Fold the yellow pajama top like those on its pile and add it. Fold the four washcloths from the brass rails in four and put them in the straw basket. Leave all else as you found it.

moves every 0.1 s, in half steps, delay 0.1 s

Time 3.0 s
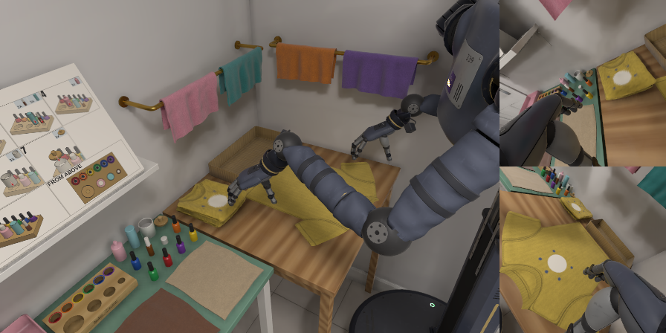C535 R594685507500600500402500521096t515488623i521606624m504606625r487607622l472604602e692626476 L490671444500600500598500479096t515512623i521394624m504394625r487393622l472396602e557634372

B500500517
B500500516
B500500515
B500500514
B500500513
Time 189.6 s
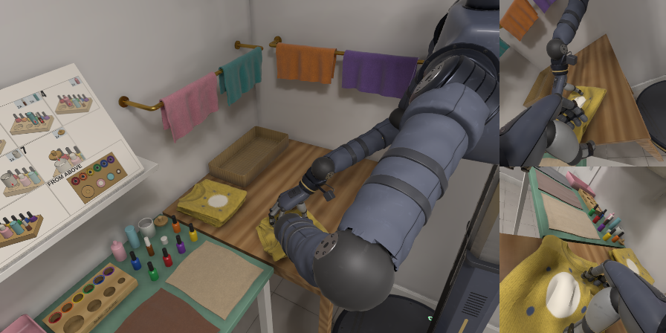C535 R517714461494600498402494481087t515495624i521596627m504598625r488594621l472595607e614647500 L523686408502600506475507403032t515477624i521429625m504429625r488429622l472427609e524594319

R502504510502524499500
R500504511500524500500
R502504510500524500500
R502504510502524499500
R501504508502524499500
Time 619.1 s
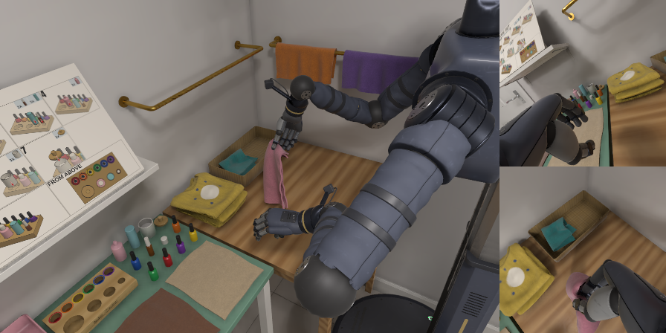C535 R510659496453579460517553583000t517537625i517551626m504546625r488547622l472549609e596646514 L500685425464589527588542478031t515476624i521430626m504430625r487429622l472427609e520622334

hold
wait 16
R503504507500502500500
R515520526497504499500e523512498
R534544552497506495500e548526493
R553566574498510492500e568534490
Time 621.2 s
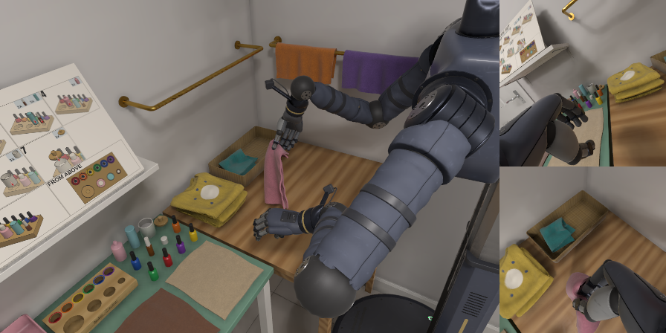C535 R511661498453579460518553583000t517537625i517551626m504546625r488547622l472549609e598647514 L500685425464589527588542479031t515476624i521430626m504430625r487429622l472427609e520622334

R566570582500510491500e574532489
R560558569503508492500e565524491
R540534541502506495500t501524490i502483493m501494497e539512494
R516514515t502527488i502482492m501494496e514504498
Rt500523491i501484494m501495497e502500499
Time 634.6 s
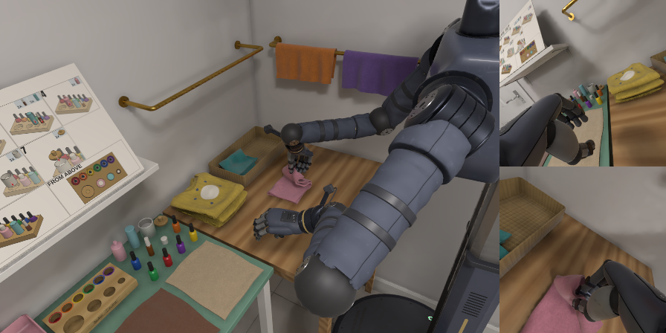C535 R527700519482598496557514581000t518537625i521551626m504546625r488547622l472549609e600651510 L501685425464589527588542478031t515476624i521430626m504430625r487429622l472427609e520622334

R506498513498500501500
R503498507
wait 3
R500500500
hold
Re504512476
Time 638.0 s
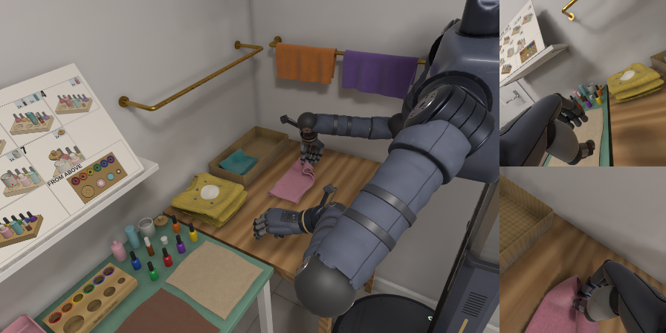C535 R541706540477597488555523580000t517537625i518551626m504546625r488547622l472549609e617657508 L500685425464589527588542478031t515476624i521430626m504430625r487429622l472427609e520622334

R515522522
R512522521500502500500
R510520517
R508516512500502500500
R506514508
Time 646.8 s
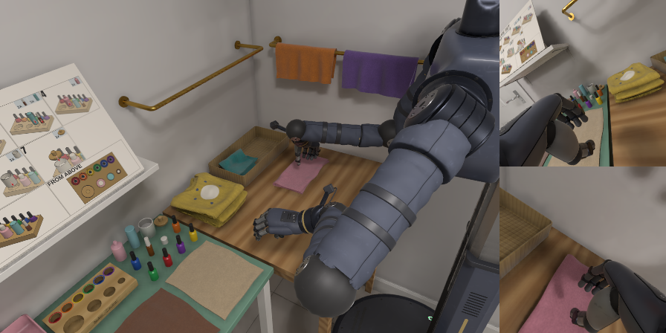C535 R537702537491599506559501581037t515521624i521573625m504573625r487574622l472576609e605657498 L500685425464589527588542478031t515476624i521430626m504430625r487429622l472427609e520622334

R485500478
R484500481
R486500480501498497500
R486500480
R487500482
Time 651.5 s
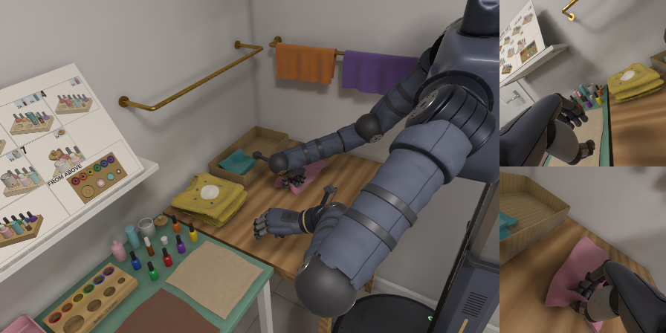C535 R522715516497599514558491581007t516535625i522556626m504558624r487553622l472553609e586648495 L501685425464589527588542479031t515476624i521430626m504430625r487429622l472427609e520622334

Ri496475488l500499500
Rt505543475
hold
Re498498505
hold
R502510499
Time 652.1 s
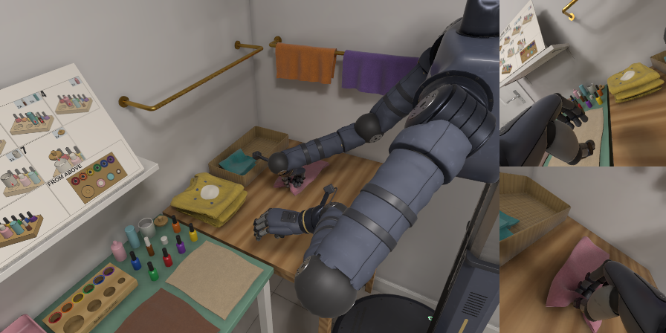C535 R522715516496599514558491581003t516538625i522555626m503557624r488552622l473552609e585648496 L501685425464589527588542479031t515476624i521430626m504430625r487429622l472427609e520622334

hold
hold
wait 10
R501504497t504537480i498479490m501492496r500501500l499502500
R501498497t502517492i499495496m501502499r499509501l499508501
R501498497t500490499i500514500m501514501r499521501l499520501
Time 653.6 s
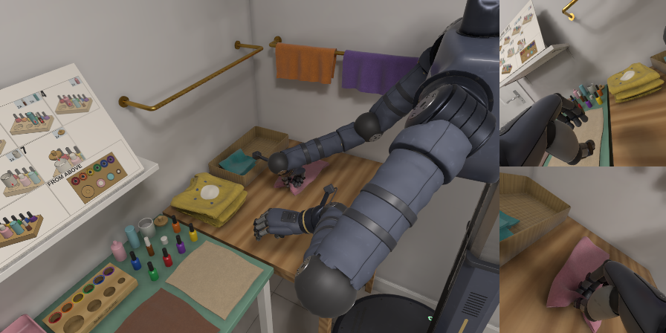C535 R522715516496599514558491581004t515538624i520556626m503558624r488553622l472553609e585648496 L501685425464589527588542479031t515476624i521430626m504430625r487429622l472427609e520622334

R501500497t500480500i501518500m501516501r500517500l500520500
Rt499477501i500518500m500516501r501511498l501513499
R499500498t500486500i500510499m500511500r501511498l501508499
R499500498t500496500i500502500m500507500r500507499
R496500497t500501500i500499500r500503500
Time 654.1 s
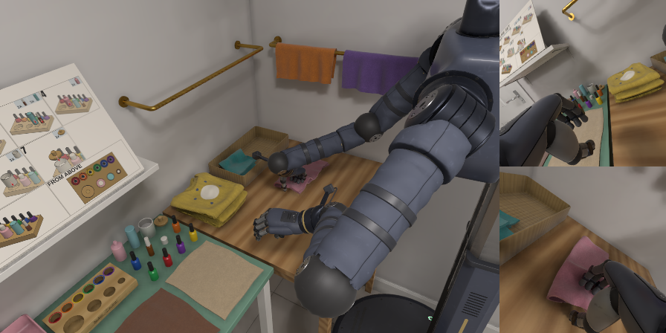C535 R522714515497599513558491581046t515517624i521577625m504578625r488576621l472576610e585648496 L501685425464589527588542479031t515476624i521430626m504430625r487429622l472427609e520622334

Rm500501500r500499501
R499500498m500499500
R499500498m500497500
R498500496m500496500
hold
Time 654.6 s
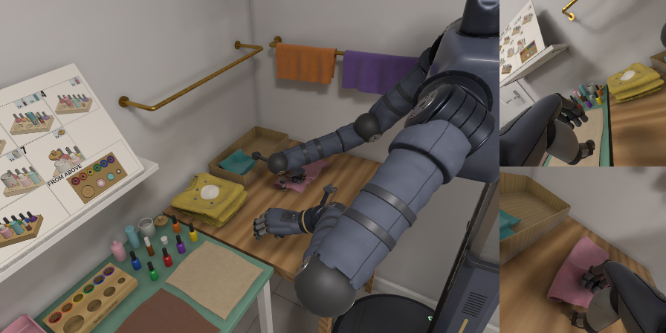C535 R521714514497599513558491581044t515518624i521576625m504578625r488576622l472578609e585648495 L500685425464589527588542479031t515476624i521430626m504430625r487429622l472427609e520622334

R498500496e495496504
Rm500499500e493494508
R499500498
R499502498
hold
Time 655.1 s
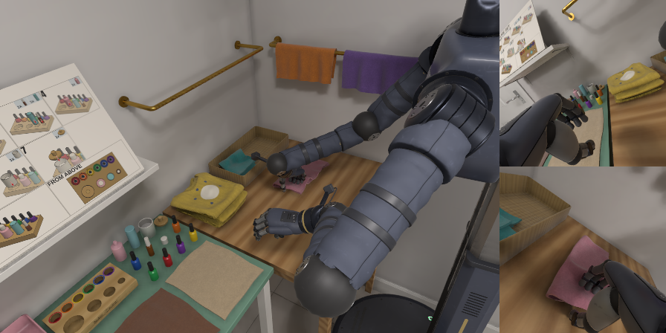C535 R521714514497599514558491581043t515518624i521576625m504576625r488576622l472578609e584647496 L500685425464589527588542479031t515476624i521430626m504430625r487429622l472427609e520622334

R497500499
R498498496
R499494498498500501500
R501490502
R503484505496500502500
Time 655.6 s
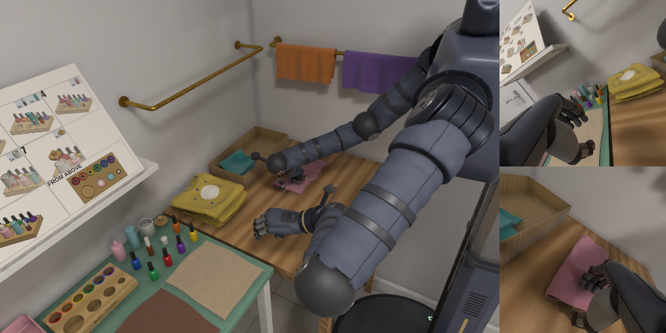C535 R520714513496599513558492581043t515518624i521576625m504576625r488576622l472578609e584647496 L500685425464589527588542479031t515476624i521430626m504430625r487429622l472427609e520622334

R504480505495500503500
R505476506495500504500
R505472506495500504500
R505472506495500503500e514502524
R503476505495498503500
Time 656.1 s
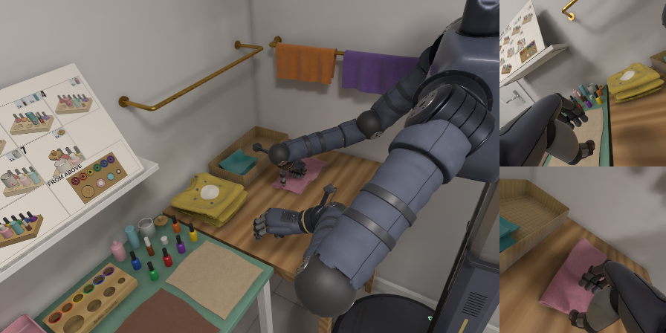C535 R521707514493599509558497581042t515518624i521576625m504576625r488576622l472578609e588648500 L501685425464589527588542478031t515476624i521430626m504430625r487429622l472427609e520622334

R502482504
R501488502498500501500
R501494502498500501500
hold
hold
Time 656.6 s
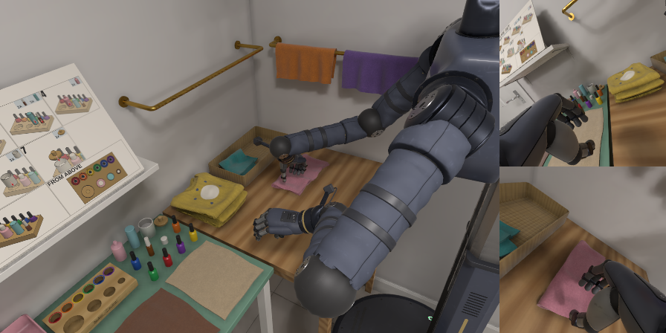C535 R522704515492599506557500582042t515518624i521576625m504576625r488576622l472578609e590648504 L500685425464589527588542479031t515476624i521430626m504430625r487429622l472427609e520622334

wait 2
R501500502498500501500
R502500508493498503500e513508498
R506502517489496505500e524514495
R511504528487496506500e531520492
R517502541488496508500e539522493
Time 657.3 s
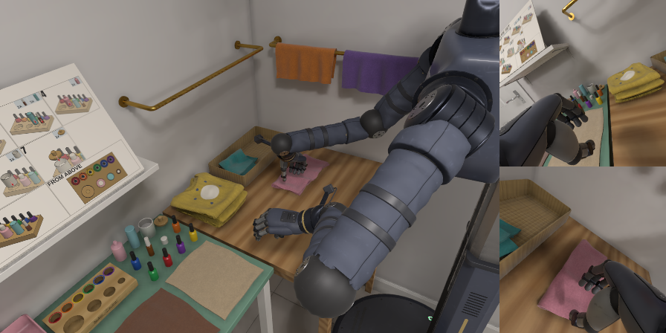C535 R522704517490599501556505583042t515518624i521576625m504576625r488576622l472578609e592650503 L500685425464589527588542479031t515476624i521430626m504430625r487429622l472427609e520622334

R527502556489496510500e545524492
R539502572493498508500e550524489
R551500584496500506500e552524488
R563498590502500504500e552522488
R572498590505500502500e550520489
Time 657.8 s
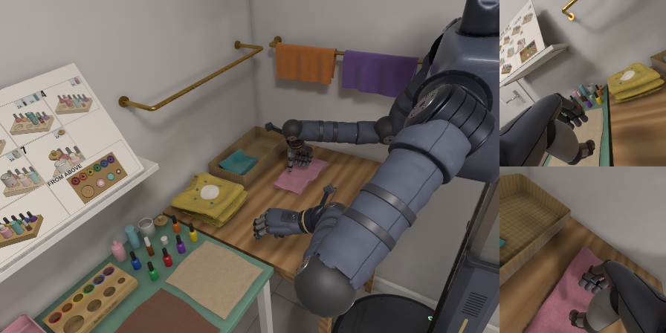C535 R530704532483598492553516583042t515518624i521576625m504576625r488576622l472578609e604656501 L500685425464589527588542478031t515476624i521430626m504430625r487429622l472427609e520622334

R575498584506502499500e546516489
R569496571507502497500e538512491
R556496553507502497500e528508493
R536496534505502497500e517504494
R516498515
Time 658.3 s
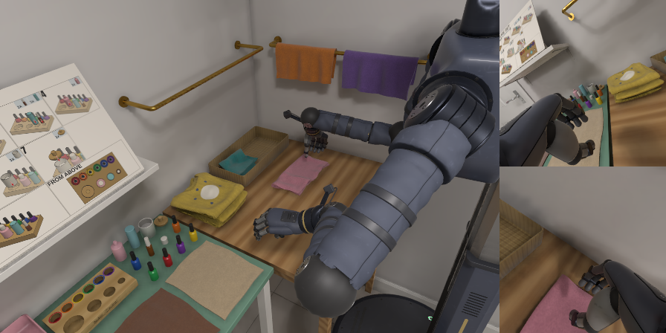C535 R548704553484599497554512583042t515518624i521576625m504576625r488576622l472578609e615659499 L501685425464589527588542478031t515476624i521430626m504430625r487429622l472427609e520622334

hold
hold
R500504500
R503508501e510498511
R506514499e516498515
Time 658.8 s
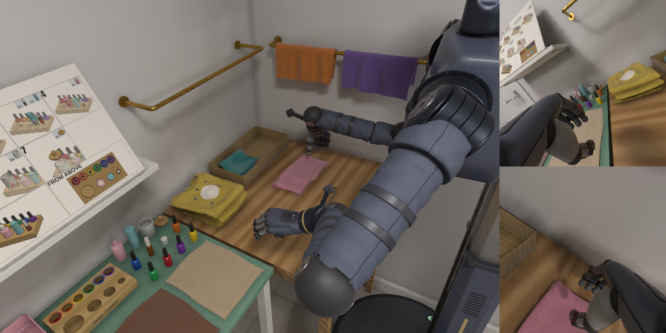C535 R550703555484599498555510583042t515518624i521576625m504576625r488576622l472578609e616660498 L500685425464589527588542479031t515476624i521430626m504430625r487429622l472427609e520622334

R507518501e516498515
R507522501e514500511
R506522499e512498512
R504524500e510498511
R503524501e507498510
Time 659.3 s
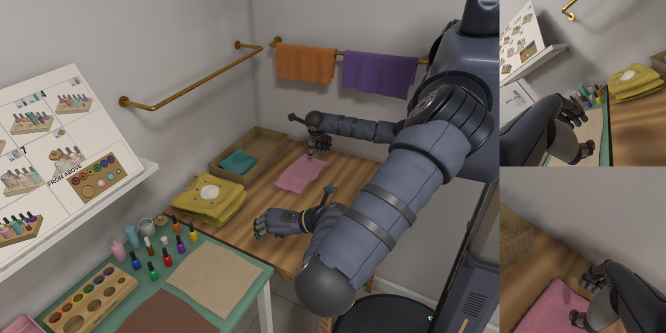C535 R552709555484599498555510583042t515518624i521576625m504576625r488576622l472578609e620659502 L501685425464589527588542478031t515476624i521430626m504430625r487429622l472427609e520622334

R502522499e503498505
R500518500
R500516500
R500512500
R500510500
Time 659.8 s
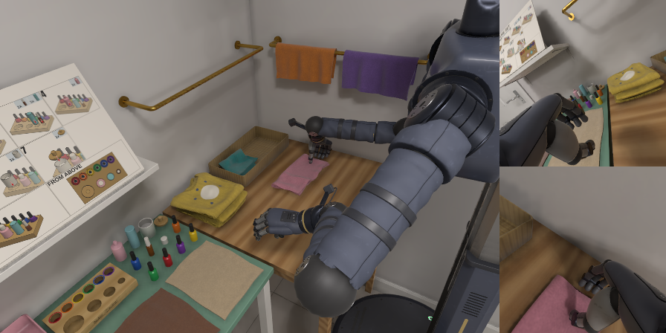C535 R552714555484599498555510583042t515518624i521576625m504576625r488576622l472578609e620659503 L500685425464589527588542479031t515476624i521430626m504430625r487429622l472427609e520622334

R500508500
hold
Rm500501501
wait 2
Rt500505500i500495500m500497501r500495500l500496500
hold
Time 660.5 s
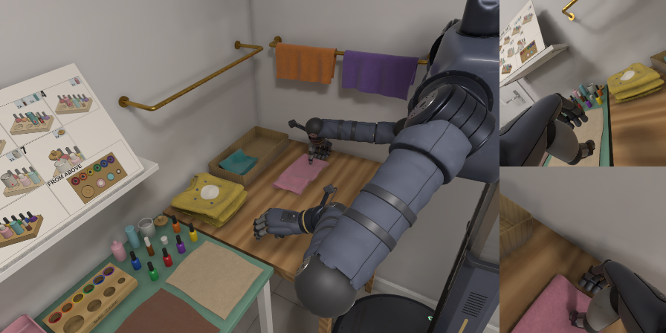C535 R552715555485599498555510583042t515518624i521576625m504575624r488576622l472578609e620659503 L501685425464589527588542479031t515476624i521430626m504430625r487429622l472427609e520622334

R499508498i500495500m500496501r500494500l500496500
Rt500504500i500495500m500496501r500494500l500496500
Rt500504500i500495500m500496501r500494500l500495500
Rt500504500i500495500m500496501r500494500l500495500
Rt500505500i500495500m500496500r500494500l500495500
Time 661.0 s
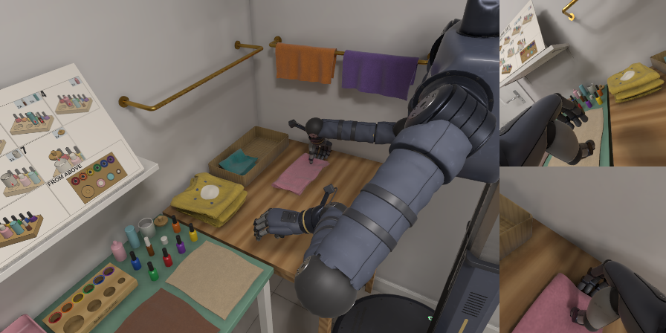C535 R552715555485599499555510583031t515523624i521567625m504570625r488567622l472571609e620659503 L501685425464589527588542479031t515476624i521430626m504430625r487429622l472427609e520622334

R499506498t500505500i500495500m500496500r500494500l500494500
Rt500506500i500495500m500496501r500494500l500494500
Rt500506500i500494500m500496501r500494500l500494500
Rt500507500i500494500m500496501r500494499l500494500
Rt500507500i500494500m500495500r500494499l500494500
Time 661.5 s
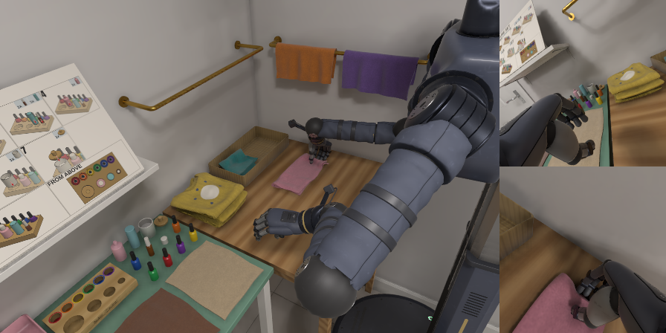C535 R552715555484599498555510583021t515526625i521561626m504564625r488558622l472563610e620659503 L501685425464589527588542479031t515476624i521430626m504430625r487429622l472427609e520622334

Rt500508499i500493500m500495500r500494500l501494500
Rt500504499i500493499m500495500l501494500
Ri500491498m500495500r500495500l500494500
Rm500494500l500495499
Rm500494499
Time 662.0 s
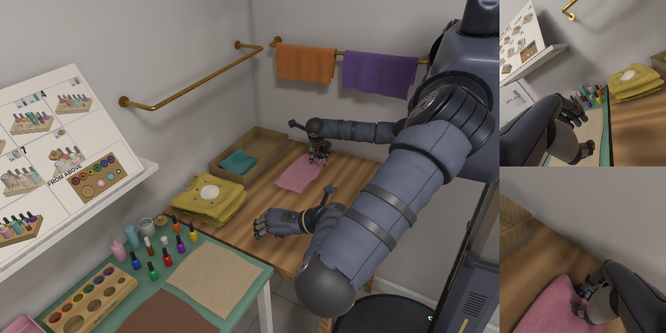C535 R552715555484599498555511583010t515529625i521553626m504556626r488549622l472552610e620659503 L501685425464589527588542479031t515476624i521430626m504430625r487429622l472427609e520622334

Rm500494499
Rm500494499
Rt500506499i500498499m500496499
Rt501522494i499490496m500496497
Rt504538485i497482492m501492495
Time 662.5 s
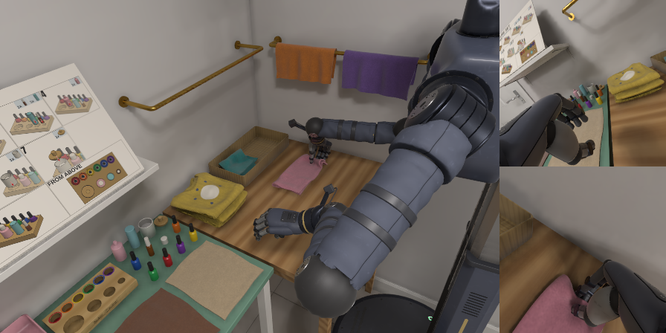C535 R552715555484599498555511583007t515528625i521550625m504550626r488547622l473549609e620659503 L501685425464589527588542479031t515476624i521430626m504430625r487429622l472427609e520622334

Rt506548475i496477487m501489493
Rt506547475m501488494
hold
Ri496476487
R503508501t506545476
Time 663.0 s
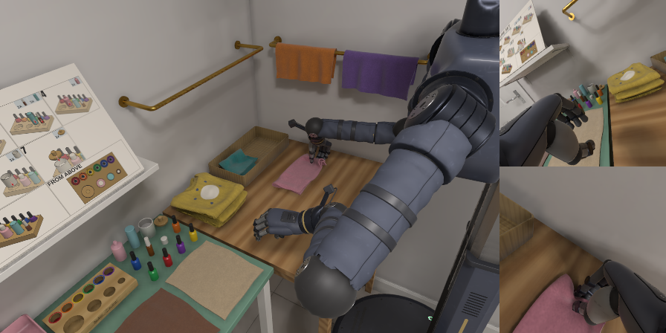C535 R552715555484599498555511583002t515533625i522549625m502549625r488547622l473549609e620659503 L501685425464589527588542479031t515476624i521430626m504430625r487429622l472427609e520622334

Rm503488494
Rt506545476
Ri496474486
R503510501m500487493
hold
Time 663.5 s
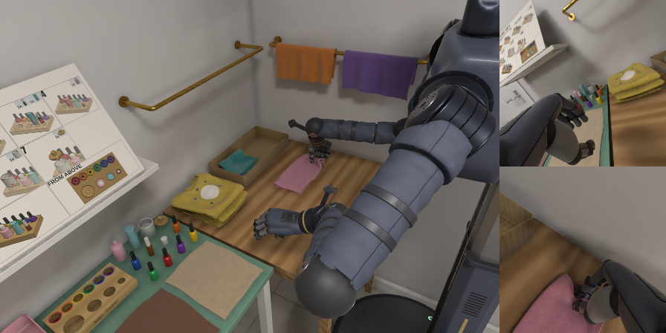C535 R552715555484599498555511583001t516533625i522550626m506549626r488547622l473549609e620659503 L501685425464589528588542479031t515476624i521430626m504430625r487429622l472427609e520622334

hold
Rt506546475
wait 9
R501502497498500501500
R499492494
R495480489497500504500
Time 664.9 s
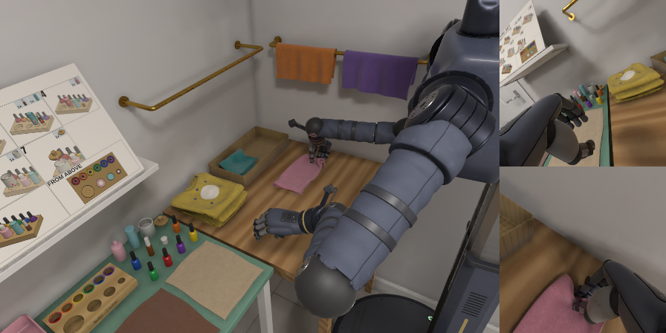C535 R551715555484599498555511583001t516533625i522550625m502549625r488547622l473549609e620659503 L501685425464589528588542479031t515476624i521430626m504430625r487429622l472427609e520622334

R491466486496498506500
R490456483495498507500
R489452481493498508500
R488452479493498508500
R486454480493498508500
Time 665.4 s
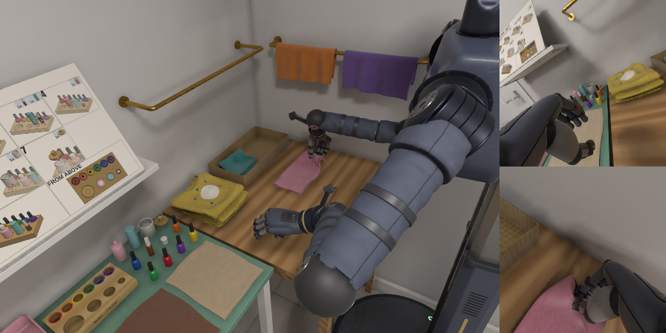C535 R549706551478597494553517583000t516534625i522550625m502549625r488547622l473549609e621659502 L501685425464589527588542479031t515476624i521430626m504430625r487429622l472427609e520622334

R485454478493494508500e499500503
R483454479493492508500e499498507
R483456477493492508500
R482456476491490509500
R482456476491490509500
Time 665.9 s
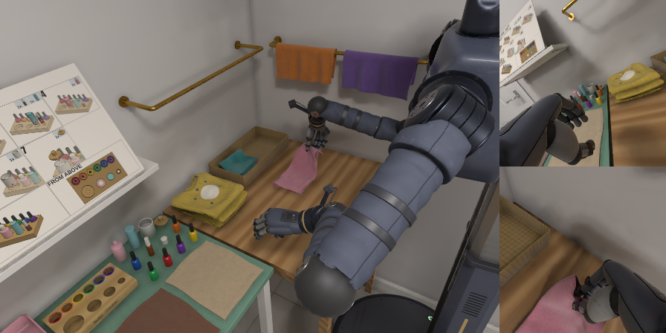C535 R545693545472595486547526584000t516534625i522550625m502548625r488547622l473549609e620659502 L501685425464589527588542478031t515476624i521430626m504430625r487429622l472427609e520622334

R483456477491490509500e494496512
R482456480492492511500e494494516
R483454484494492510500e493494514
R486452485493490508500e493492517
R487452486493488508500e492492520
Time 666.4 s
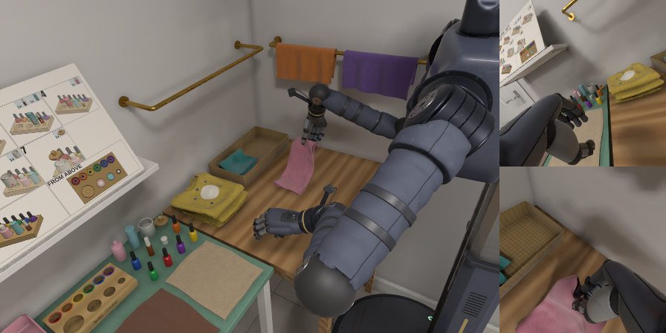C535 R540681539465591477537536586000t516534625i522549625m502548625r488547622l473549609e619658504 L500685425464589527588542478031t515476624i521430626m504430625r487429622l472427609e520622334

R486450489494488510500
R485450492495490509500
R486454493495492507500
R487458495495492507500
R492466497496492506500
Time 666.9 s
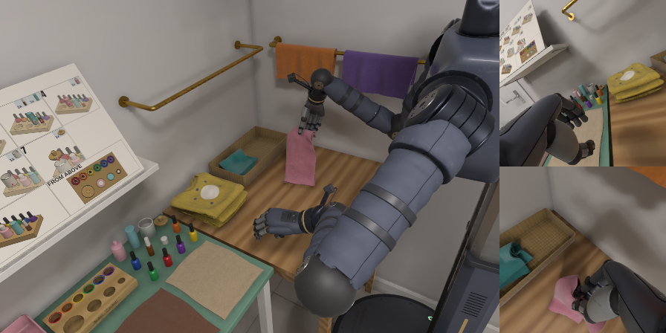C535 R536669536461587470527542587000t517534625i522549625m503548625r488547622l473549609e615656507 L501685425464589527588542478031t515476624i521430626m504430625r487429622l472427609e520622334

R495476498
R498488501499498503500
hold
R500500500
hold
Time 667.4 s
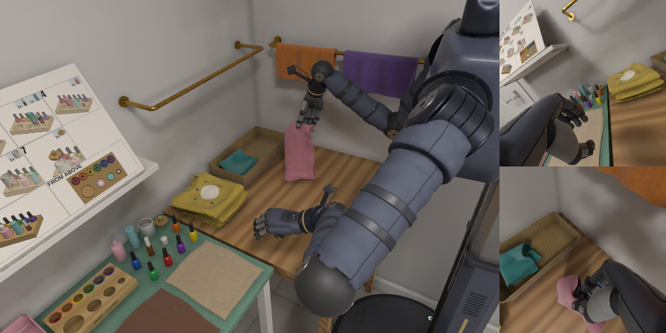C535 R534663535459585466521545587000t517534625i522549625m503547625r488547622l473549609e612655508 L501685425464589527588542478031t515476624i521430626m504430625r487429622l472427609e520622334

hold
hold
hold
hold
hold
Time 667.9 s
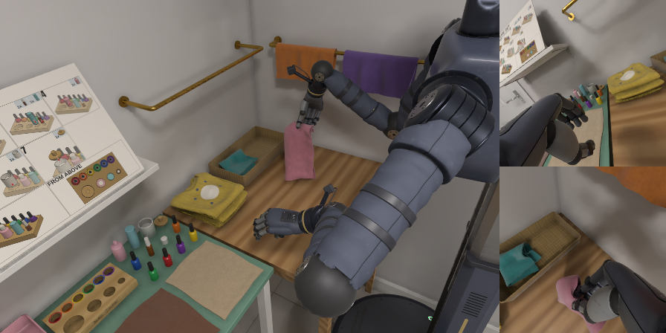C535 R534663535459585466521545587000t517534625i522549625m503547625r488547622l473549609e612655508 L500685425464589527588542478031t515476624i521430626m504430625r487429622l472427609e520622334

hold
hold
hold
hold
hold
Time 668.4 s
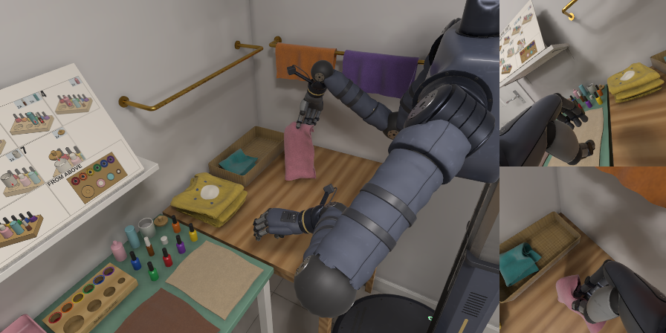C535 R534663535459585466521545587000t517534625i522549625m503547625r488547622l473549609e612655508 L500685425464589527588542478031t515476624i521430626m504430625r487429622l472427609e520622334

R498498501500498500500
R495496504501494497500
R488494512503488496500e484492512
R478490524505478496500e473486513
R471486532505470493500e461480516
